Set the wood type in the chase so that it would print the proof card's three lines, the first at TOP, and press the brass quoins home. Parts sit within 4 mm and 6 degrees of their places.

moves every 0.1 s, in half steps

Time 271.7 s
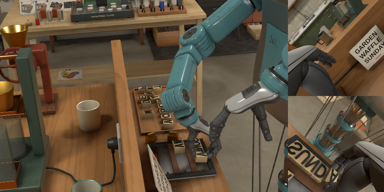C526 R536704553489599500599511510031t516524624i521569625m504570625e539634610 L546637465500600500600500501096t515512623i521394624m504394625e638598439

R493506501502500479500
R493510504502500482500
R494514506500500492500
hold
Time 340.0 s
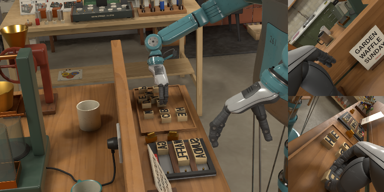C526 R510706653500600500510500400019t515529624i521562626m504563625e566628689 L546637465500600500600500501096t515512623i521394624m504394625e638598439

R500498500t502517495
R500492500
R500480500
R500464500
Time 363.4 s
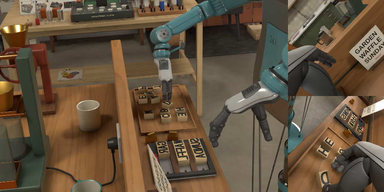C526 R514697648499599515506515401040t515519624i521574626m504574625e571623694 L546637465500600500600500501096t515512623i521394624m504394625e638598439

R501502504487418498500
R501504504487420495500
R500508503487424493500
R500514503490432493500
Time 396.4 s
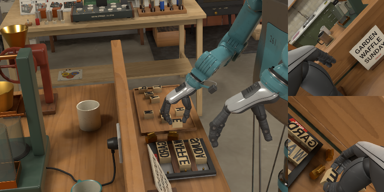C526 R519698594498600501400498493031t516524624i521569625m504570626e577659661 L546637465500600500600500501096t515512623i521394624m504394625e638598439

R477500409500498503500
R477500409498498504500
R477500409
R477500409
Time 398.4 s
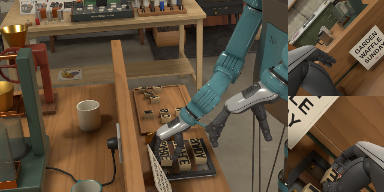C526 R508704549490599500401490491031t516524624i521570625m504570626e567661620 L546637465500600500600500501096t515512623i521394624m504394625e638598439

R494506500502500482500
R494510503502500482500
R496512504500500489500
R497510503
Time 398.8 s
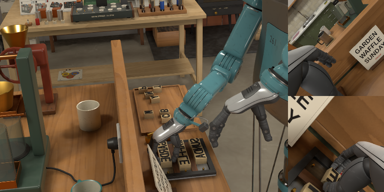C526 R507706550500600501400500491031t516523624i521569625m504569626e565660618 L546637465500600500600500501096t515512623i521394624m504394625e638598439

hold
hold
hold
R500500500
hold
hold
hold
R500500500
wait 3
Rt500511498i499493499m500496499
Rt500503500i500498500m500499500
Rt500499500i500501500m500501500
Rt500499500i500501500m500501500
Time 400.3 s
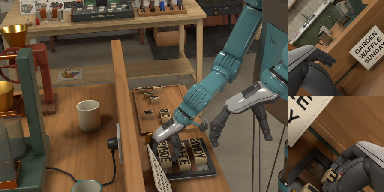C526 R507706550500600501400500491033t516522625i521570626m504570626e565660618 L546637465500600500600500501096t515512623i521394624m504394625e638598439

Rt500498500i500502500m500502500
Rt500498500i500502500m500503500
Rt500497500i500503500m500503500
Rt500498500m500503500
Rt499499500
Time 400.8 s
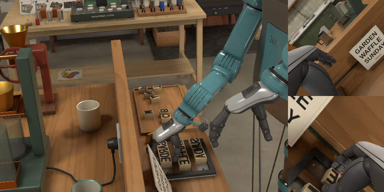C526 R507706550500600501400500491041t516519625i521574626m504575626e565660618 L546637465500600500600500501096t515512623i521394624m504394625e638598439

Rt499500500
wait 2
R501496501
R501482501
R501466504
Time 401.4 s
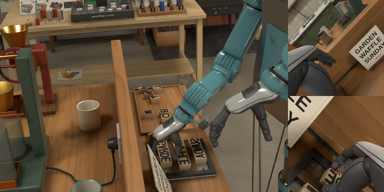C526 R507703550500600500400500491041t515519625i521574626m504575626e565660618 L546637465500600500600500501096t515512623i521394624m504394625e638598439

R498462518
R496470537500498500500
R496484559
R497496578501498499500
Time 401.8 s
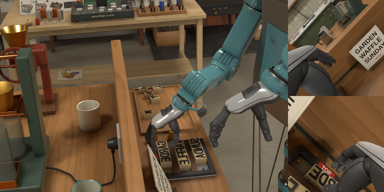C526 R507698557500600500400500490041t515519625i521574626m504575626e565660625 L546637465500600500600500501096t515512623i521394624m504394625e638598439

R498500590501496499500
R496500598500496500500e509498594
R495502599500496500500
R495502599500496500500
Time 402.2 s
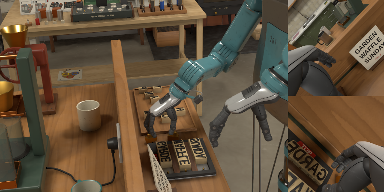C526 R506698580500600500401500487041t515519625i521574626m504575626e567660644 L546637465500600500600500501096t515512623i521394624m504394625e638598439

R495500599500496500500
R495500599
R495500599500496500500
R495500599
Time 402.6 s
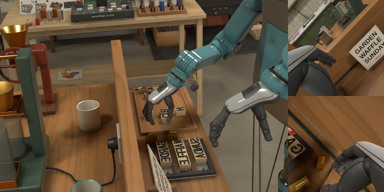C526 R505698601500600500401500484041t515519625i521574626m504575626e572656662 L546637465500600500600500501096t515512623i521394624m504394625e638598439

R495500599500496500500e516454587
R495502599
R495502599499496499500
R495500599
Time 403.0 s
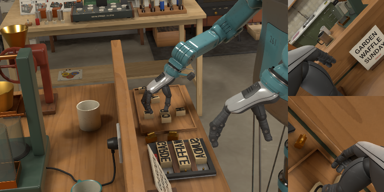C526 R504698622500600500402500481041t515519625i521574626m504575626e576645680 L546637465500600500600500501096t515512623i521394624m504394625e638598439

R496500600500496500500
R496500600
R495500599500496500500
R495502596
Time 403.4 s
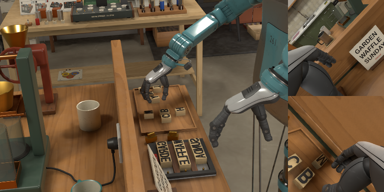C526 R503698644500600499402500479041t515519625i521574626m504575626e580630693 L546637465500600500600500501096t515512623i521394624m504394625e638598439

R496508592500496500500
R496512583
R496514565
R497514544501498499500
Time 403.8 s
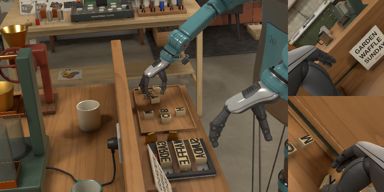C526 R503701659500600499403500477041t515519625i521574626m504575626e580618699 L546637465500600500600500501096t515512623i521394624m504394625e638598439

R499510523
hold
hold
hold
R499510499
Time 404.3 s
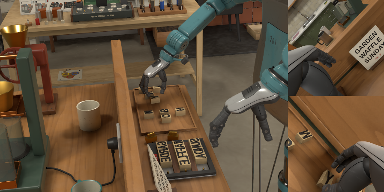C526 R503702661501600500403500476041t515519625i521574626m504575626e580617699 L546637465500600500600500501096t515512623i521394624m504394625e638598439

R499522499
R499524499
R500518500
R500510500
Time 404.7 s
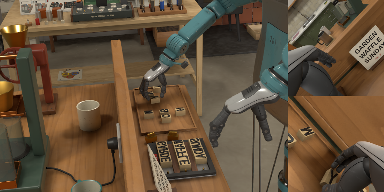C526 R502706661501600500403500477041t515519625i521574626m504575626e580621698 L546637465500600500600500501096t515512623i521394624m504394625e638598439

hold
hold
hold
Rt500506500i500494500m500494500
hold
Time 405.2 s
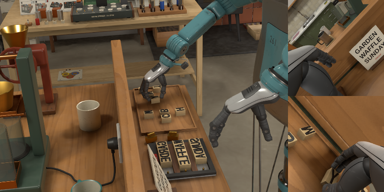C526 R502706661500600500403500476035t515521625i521571626m504572626e580622698 L546637465500600500600500501096t515512623i521394624m504394625e638598439

Rt500506500i500494500m500494500
Rt500502499i500498499m500498499
Rt500508498i500495498m500497498
Rt501515497i500491498m500496498
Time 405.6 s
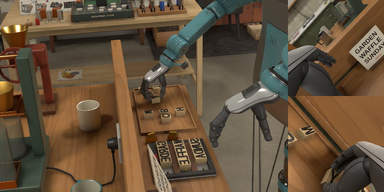C526 R502706661500600500403500476033t515522625i521569625m504570625e581622698 L546637465500600500600500501096t515512623i521394624m504394625e638598439

Rt501518496i500489498m500495499
Rm500495499
Ri499489497m500494498
hold
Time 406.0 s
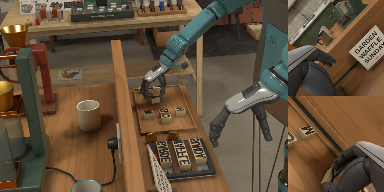C526 R502706661501600500403500476031t515523625i521569626m504570625e581622698 L546637465500600500600500501096t515512623i521394624m504394625e638598439

R500496500
R500492500
R500480500
R499464501
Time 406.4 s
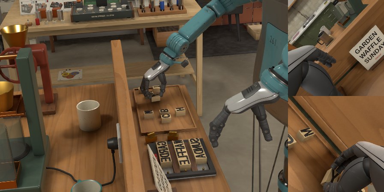C526 R502703661500600500403500476031t515523625i521569625m504569625e580620698 L546637465500600500600500501096t515512623i521394624m504394625e638598439

R502458490
R508468473
R515480452500502503500
R520492431
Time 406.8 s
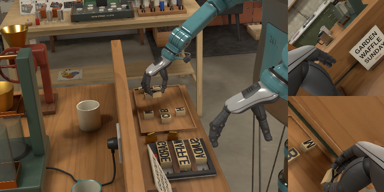C526 R505697654499600500403499477031t515523625i521569625m504569625e581617700 L546637465500600500600500501096t515512623i521394624m504394625e638598439

R525498413500502500500
R527500400499504501500e508574468
R529500397500504503500
R529500397500504503500
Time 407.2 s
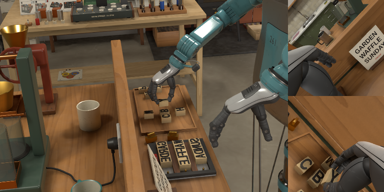C526 R510697633498600500402498480031t515523625i521569625m504569625e583632693 L546637465500600500600500501096t515512623i521394624m504394625e638598439

R529500397499504501500
R529500397499504501500
R530500395
R530500395499504501500
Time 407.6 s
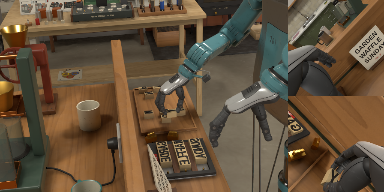C526 R516697614497600499402497482031t515523625i521569625m504569625e583649679 L546637465500600500600500501096t515512623i521394624m504394625e638598439

R529500397500504503500
R529500397501504501500e495552411
R529500397e494544409
R529500397499504501500e498538408
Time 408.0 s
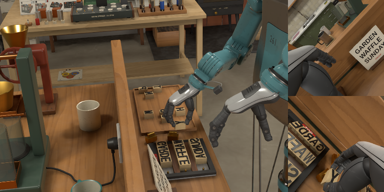C526 R522697592496600500401496485031t515523625i521569625m504569625e582661660 L546637465500600500600500501096t515512623i521394624m504394625e638598439

R531502396e501534405
R531502396500504503500e502526404
R529500397500504503500
R529500397499504501500
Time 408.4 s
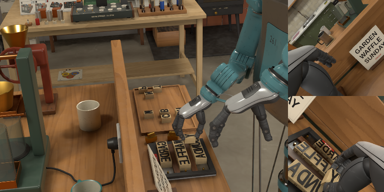C526 R529697567494600500401494489031t515523625i521569625m504569625e583667639 L546637465500600500600500501096t515512623i521394624m504394625e638598439

R529500400499502501500
R526500406499502501500
R522504421500502503500
R518510441499502501500e494494450
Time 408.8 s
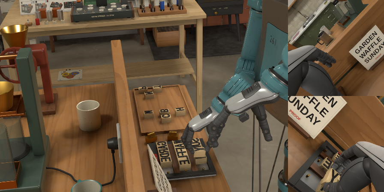C526 R534698548493600500401493491031t515523625i521569625m504569625e585667621 L546637465500600500600500501096t515512623i521394624m504394625e638598439

R511510465e485494476
R503506486500500500500e490496490
R500502497500500500500e497498497
hold
hold
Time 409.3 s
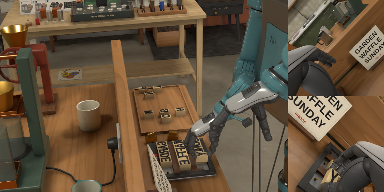C526 R535699545493600500401493491031t515523625i521569625m504569625e583666617 L546637465500600500600500501096t515512623i521394624m504394625e638598439

R503508503497502506500
R507518504496502510500
R507522504
R504518502
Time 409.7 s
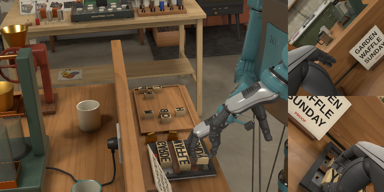C526 R536702546489599497401488492031t515523625i521569625m504569625e585667620 L546637465500600500600500501096t515512623i521394624m504394625e638598439

R503512500
R503506500500502497500
R500504500500500489500
R494506500501500480500
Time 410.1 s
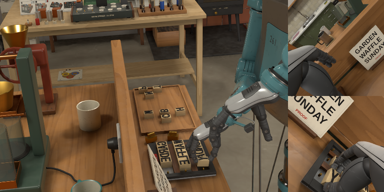C526 R536704546492600498401492493031t515523624i521569625m504570625e585667619 L546637465500600500600500501096t515512623i521394624m504394625e638598439

R494510503502500482500
R496514504502500490500
hold
R500504503
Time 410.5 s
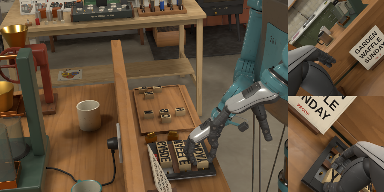C526 R535705546500600498400500493031t515523624i521569625m504570625e584666618 L547637465500600500600500501096t515512623i521394624m504394625e638598439

hold
hold
R500500500500500500500t502517496m500495499
hold
hold
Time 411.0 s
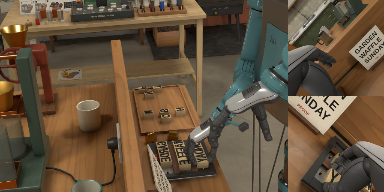C526 R535705546500600498400500492031t515523624i521569625m504570625e584666618 L546637465500600500600500501096t515512623i521394624m504394625e638598439

hold
Rt501510498i500493499m500497500
Rt500502500i500499500m500499500
Rt500499500i500501500m500501500
Rt500499500i500501500m500502500
